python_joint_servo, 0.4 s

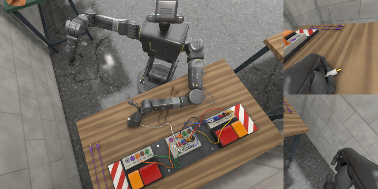R joints 131 87 -87 112 -102 96 -138, 422 -470 1042, 0 0 -100, 92 -38 0, 15, tips 17 26 107, 17 68 108, 6 43 74, -10 40 66, -22 39 59. L joints 87 22 -85 84 52 -55 77, 627 -26 815, -1 -39 -92, -100 2 0, 0, tips 18 -37 104, 19 -59 105, 7 -43 64, -10 -41 57, -21 -41 52. Torso joints 185. Base. Camera 693 132 1781, -28 -15 -95, -38 93 -4
right.servo_j([2.283, 1.519, -1.519, 1.948, -1.787, 1.668, -2.403])
right.gripper.move(0.015)
right.move_thumb(0.017, 0.026, 0.107)
right.move_index(0.017, 0.068, 0.108)
right.move_middle(0.006, 0.043, 0.074)
right.move_ring(-0.010, 0.040, 0.066)
right.move_little(-0.022, 0.039, 0.059)
left.servo_j([1.522, 0.376, -1.476, 1.457, 0.910, -0.957, 1.336])
left.gripper.move(0.000)
left.move_thumb(0.018, -0.037, 0.104)
left.move_index(0.019, -0.059, 0.105)
left.move_middle(0.007, -0.043, 0.064)
left.move_ring(-0.010, -0.041, 0.057)
left.move_little(-0.021, -0.041, 0.052)
torso.move(0.185)
base.move(0.000, 0.000, 0.000)

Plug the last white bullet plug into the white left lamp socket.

right.servo_j([2.285, 1.520, -1.517, 1.950, -1.786, 1.670, -2.403])
right.move_thumb(0.017, 0.025, 0.107)
right.move_little(-0.021, 0.039, 0.059)
left.servo_j([1.555, 0.383, -1.482, 1.471, 0.939, -0.971, 1.338])
left.move_thumb(0.022, -0.061, 0.089)
left.move_index(0.024, -0.035, 0.090)
left.move_middle(0.007, -0.044, 0.063)
left.move_ring(-0.011, -0.042, 0.056)
left.move_little(-0.021, -0.041, 0.051)
